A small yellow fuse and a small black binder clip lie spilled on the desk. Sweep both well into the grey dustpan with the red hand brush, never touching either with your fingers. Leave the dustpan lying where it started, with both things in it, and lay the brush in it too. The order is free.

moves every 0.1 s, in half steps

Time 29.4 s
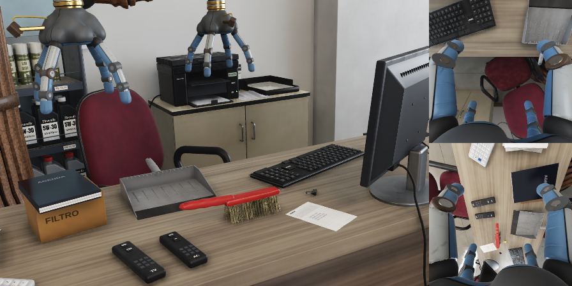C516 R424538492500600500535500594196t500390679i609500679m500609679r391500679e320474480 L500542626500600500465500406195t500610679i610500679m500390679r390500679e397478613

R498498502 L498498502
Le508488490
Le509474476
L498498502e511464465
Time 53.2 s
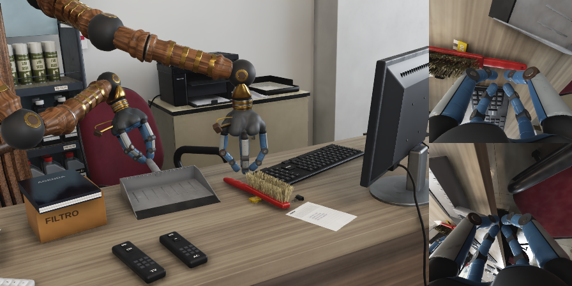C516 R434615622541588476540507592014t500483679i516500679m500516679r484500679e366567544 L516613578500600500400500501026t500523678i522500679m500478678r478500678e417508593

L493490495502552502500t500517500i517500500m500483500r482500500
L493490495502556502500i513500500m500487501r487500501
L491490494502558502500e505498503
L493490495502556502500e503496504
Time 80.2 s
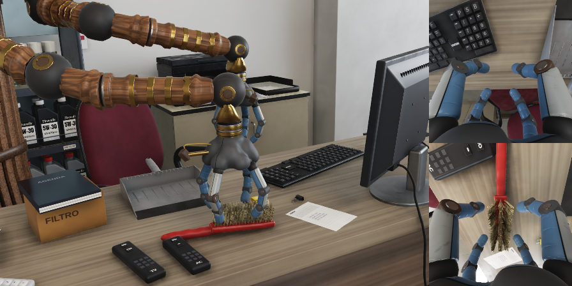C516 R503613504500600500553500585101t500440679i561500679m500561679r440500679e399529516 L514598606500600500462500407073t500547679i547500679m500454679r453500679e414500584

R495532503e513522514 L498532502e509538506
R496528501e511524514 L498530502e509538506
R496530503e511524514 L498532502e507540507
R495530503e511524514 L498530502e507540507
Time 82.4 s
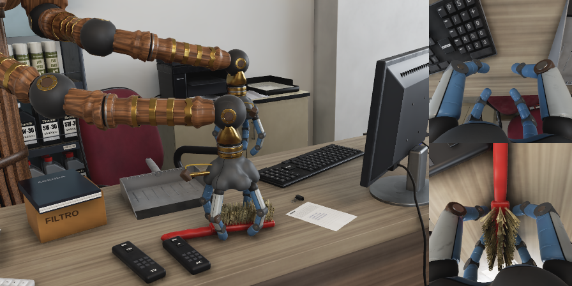C516 R503625504500600500554500584074t500454679i547500679m500548679r453500679e400540517 L514607606500600500462500407073t500547679i547500679m500454679r453500679e414511584

Rt500512500i488500500m500489500r512500500
Rt500512500i488500500m500488500r512500500
Rt500502500i488500500m500489500r512500500
Rt500503499i497499499m500497499r502500499
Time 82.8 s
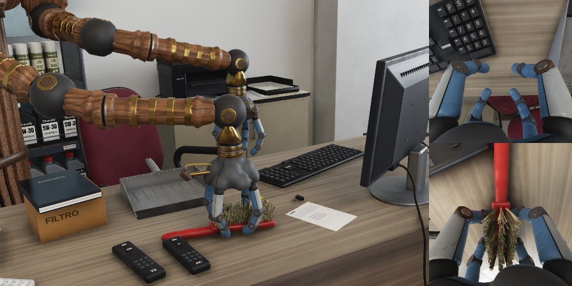C516 R503624504500600500554500584054t500465680i537501680m500537680r464500680e400540517 L514607606500600500462500407073t500547679i547500679m500454679r453500679e414511584

Rt500510495i487499493m499489494r511501494
Rt500518492i478499488m499481490r520502489
Rt500520490i473499486m499476488r525501487
Ri475496487m498477489r524502488
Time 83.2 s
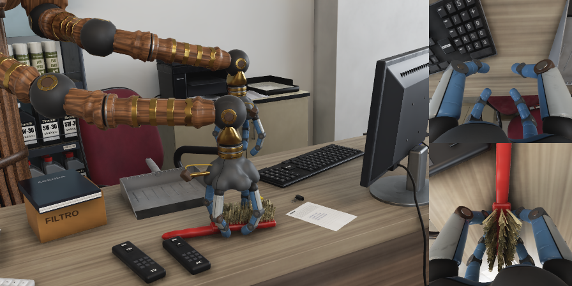C516 R504625504500600500554500584047t500468678i534504678m502535677r468498677e400540517 L514608606500600500462500407073t500547679i547500679m500454679r453500679e414511584

Rt500516492i475493488r521504490
Rm496479490r520506490
Ri476491488
hold
Ri475490488r520507491
R495494503
R495492503
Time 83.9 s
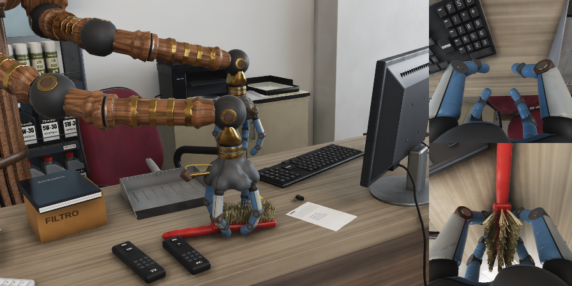C516 R503625504500600500554500584046t500468678i534504678m503534677r469497677e399541517 L514607606500600500462500407073t500547679i547500679m500454679r453500679e414511584

Ri475489488m494479490r520508490
hold
Ri475488488r520509490
hold
R496490503i475487488r520510491 L498492502
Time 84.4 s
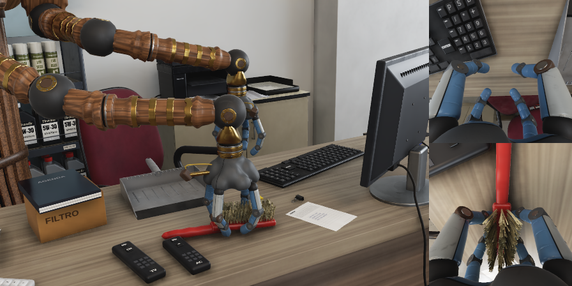C516 R503624504500600500554500584046t500468678i534503678m503534677r469498677e399541516 L514607606500600500462500407073t500547679i547500679m500454679r453500679e414511584

R496476503e513470514 L498478502e509484506
R495460503i475486488m493479490r519510490e511452514 L498462502e509468506
R495444503e511442512 L498450500e509460506
R495440503t501516493i475485487m491479490r519511490e510442510 L496444501e507458507
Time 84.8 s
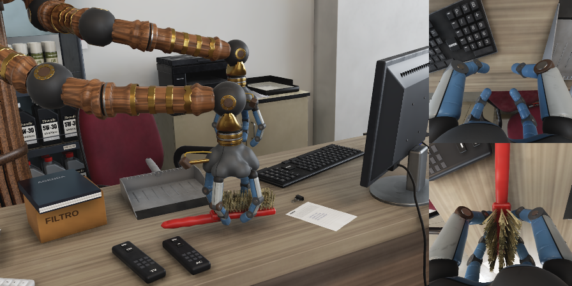C516 R504615505500600500554500584046t500468678i535503678m503534677r469498677e399534516 L514599606500600500462500407073t500547679i547500679m500454679r453500679e414504584

R494444501e511444512 L498446502e507460507
R494452501e511446514 L498454502e510462508
R496454503e513444516 L498456502e510462508
R496454503t501516492i475484487m490479490r519512490e513444516 L498456502e510462508
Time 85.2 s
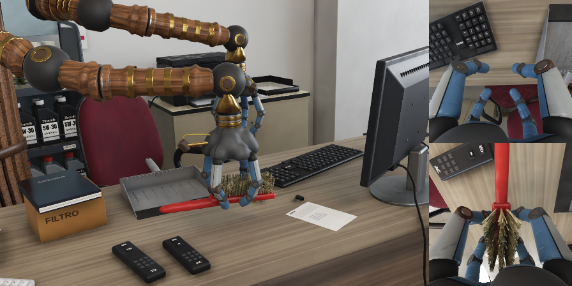C516 R504605504500600500554500584047t500468678i535502678m503534677r469498677e399524515 L514588606500600500462500407073t500547679i547500679m500454679r453500679e414494584

R495454503e511444516 L498458502e510464508
R495462503e514444518 L498466502e510468510
R495476503e514460520 L498480502e510482508
Rt501516492m489479490r518513490
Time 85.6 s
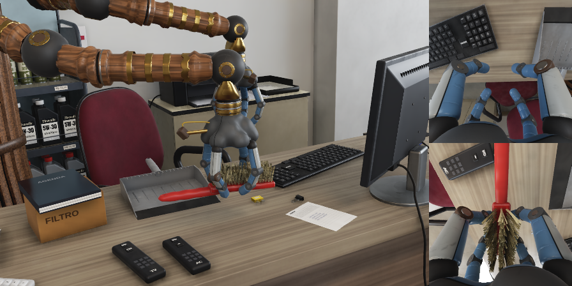C516 R503599504500600500554500584047t500468678i535502678m503534677r469498677e399516516 L514582606500600500462500407073t500547679i547500679m500454679r453500679e414486584

hold
hold
Rt501516492m488479490r519514490
Rt501516492
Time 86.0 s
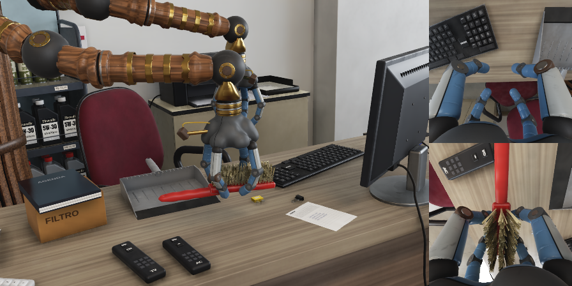C516 R504599504500600500554500584047t500468678i535502678m503534677r469498677e399516516 L514583606500600500462500407073t500547679i547500679m500454679r453500679e414486584

R492484510506502499500t501516492r519515490 L492488500496502499500
R489466525516504499500t501516492m487479490 L485472495489506498500
R483456538524504499500t501516492 L478460490484508499500
R481456547529504500500t502516492 L471460487479510498500
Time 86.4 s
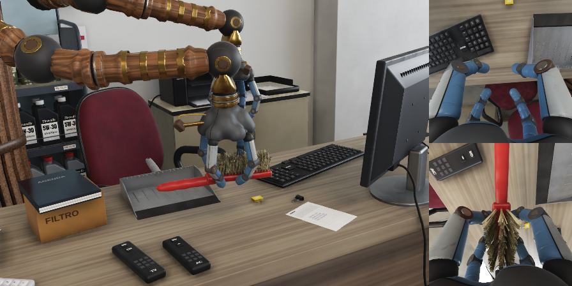C516 R502593511501599513556489582047t500468678i535502678m503534677r469499677e396518512 L510577604501600491458492410073t500547679i547500679m500454679r453500679e412481582

R482460551533506500500t502516492 L467462488477512498500
R480460555539506500500t502516492m486479489 L467462488475514499500e504456501
R479460559543506500500t502516492 L463462487471514500500
R480462561545508499500t502516492 L458462484469514498500
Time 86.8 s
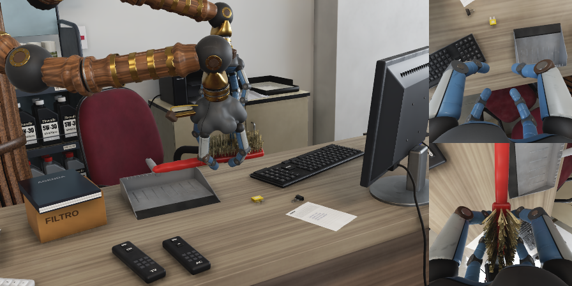C516 R498585523504591540560466572047t500468678i535502678m503534677r469499677e392523509 L503569600501596471449476418073t500547679i547500679m500454679r453500679e410471581

R480462563545508499500t502516492 L456462484469516498500
R478462566547506501500t502516492m485479489 L454464485469518498500
R478464564551508500500t502516492 L451466487467518498500e518464517
R478464564553508500500t502516492 L449466488467518500500e520462520
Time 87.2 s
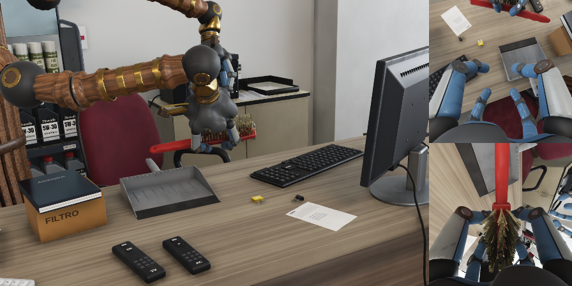C516 R495578536507575566563445555047t500468678i535502678m503534677r469498677e387532510 L493562596498588452439461431073t500547679i547500679m500454679r453500679e410462581

R478466562553508500500t502516492e480538512 L449466488467518500500e520472520
R479466559553508498500t502516492e479538516 L449466490467516498500
R480468553553510498500t502516492m485479489e478542523 L447468492467516498500
R479470549553510500500t502517492m484479489 L448470494467518500500
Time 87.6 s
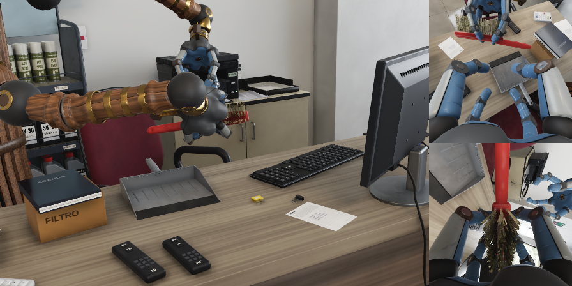C516 R491569551515540590565427522047t500468678i535502678m503534677r469498677e380543514 L481553592492572431430447453074t500547679i547500679m500454679r453500679e412455584

R480472545551508500500t502517492 L450472496469518500500e527486525
R482472542551508498500t502517492 L453472499471516500500e534470536
R481472536549508498500t502516492 L453472501471514500500e534470538
R480476533547508499500t502517492 L458474502473514499500e528488527
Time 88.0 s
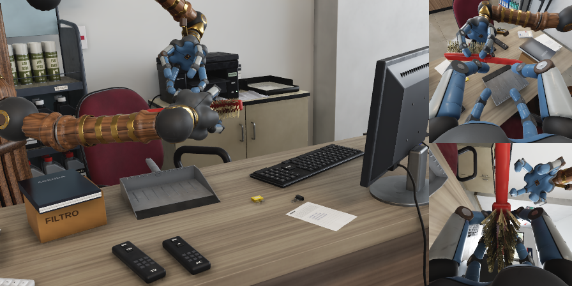C516 R487562559521505598564424490047t500468678i534502678m502534677r469498677e373554521 L470547591484556418425440473074t500547679i547500679m500454679r453500679e417448590

R481478526545506499500t502517492 L460478502478514500500e525502522
R484480520542506498500t502517492 L466480503482512502500e523498522
R485480517538508498500t502517492 L476486503486508501500e521492522
R485482517536506499500t502517492
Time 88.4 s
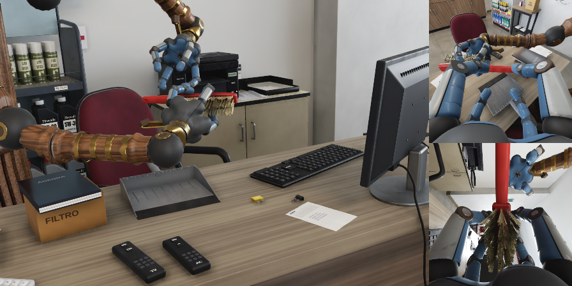C516 R484557563526476593562430464047t500468678i534503678m502534677r469498677e367562529 L464543591479546414423437486074t500547679i547500679m500454679r453500679e421446594

R487486515533506500500t502517492
R487488509528506498500t502517492 L498498502
R489490504520504498500t502517492
Rt502517492
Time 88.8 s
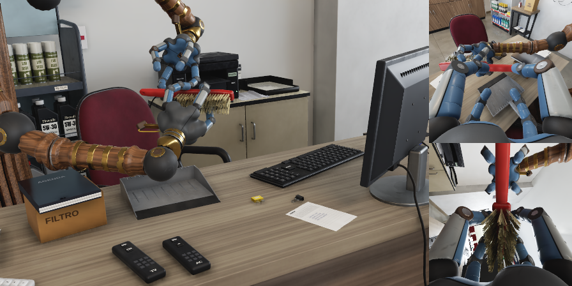C516 R483554564529459587560437450047t500468678i534503678m502534677r469498677e363566535 L464543591478545414423437486074t500547679i547500679m500454679r453500679e421446594

Rt502517492
Rt502517492
Rt502517492
Rt502517492
Rt502517492
R498498502t502517492
R501498504t502517492
